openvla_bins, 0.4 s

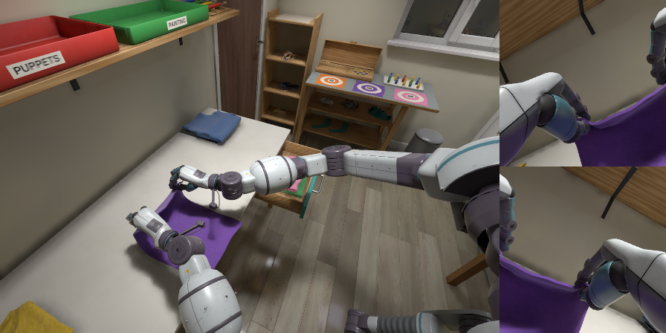R -304 78 961, -72 36 59, -61 -74 -28, 0, tips 18 50 151, 32 64 153, 6 67 154. L -384 196 829, -62 23 75, 62 73 30, 0, tips 21 -47 153, 31 -66 155, 6 -61 153. Base. Camera 1649, 4 -73 -68

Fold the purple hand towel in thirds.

159 158 135 128 128 128 0 128 128 128 128 128 128 128 128 128 159 158 135 128 128 128 0 128 128 128 128 128 128 128 128 128 128 128 128
